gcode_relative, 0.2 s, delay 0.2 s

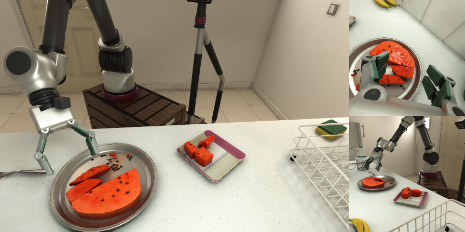R 724 319 1028, 16 68 -71, 98 -20 3, 91. Camera 843 691 1412, -65 -46 -60, -61 79 5

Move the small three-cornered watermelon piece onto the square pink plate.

G91 G1 X0.7 Y6.8 Z-10.1 A0.0 B0.0 C0.0 S100.6
